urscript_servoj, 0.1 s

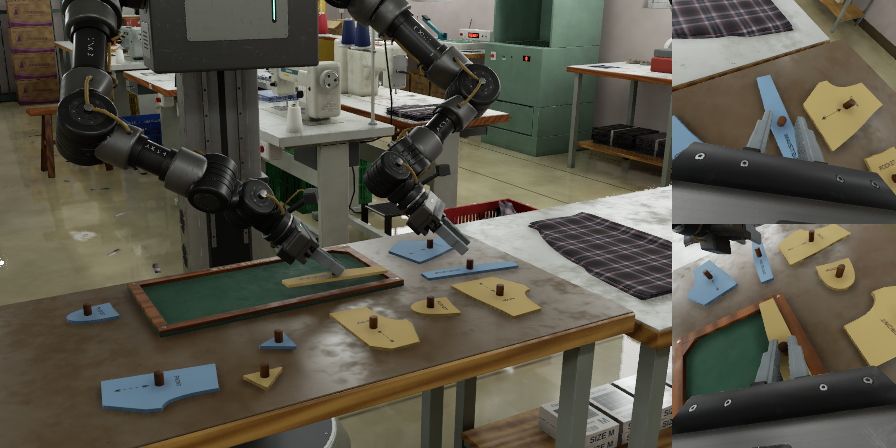R joints 50 15 -96 80 -20 -7 -131, 454 89 50, 10 75 -65, 99 -13 0, 13. L joints 38 41 -97 102 27 -101 -69, 449 365 56, 41 63 -66, 83 -55 -1, 32. Torso joints 887. Camera 1723 -382 563, -89 33 -30, 35 94 -1
servoj([0.8645, 0.2607, -1.6698, 1.4010, -0.3549, -0.1291, -2.2821]) # right
rq_move(226) # right
servoj([0.6676, 0.7168, -1.6850, 1.7882, 0.4647, -1.7606, -1.2017]) # left
rq_move(182) # left
set_torso([0.887])

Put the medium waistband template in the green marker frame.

servoj([0.8541, 0.2513, -1.6761, 1.3694, -0.3463, -0.1140, -2.2943]) # right
rq_move(255) # right
